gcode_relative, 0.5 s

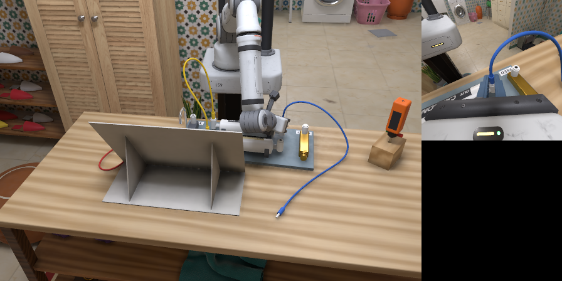R 450 205 895, -76 44 -47, 49 87 1, 11. Base. Camera 1548 103 1597, -80 -11 -58, -11 99 -3

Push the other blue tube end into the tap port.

G91 G1 X0.8 Y0.3 Z0.5 A0.0 B-0.2 C0.0 S30.0
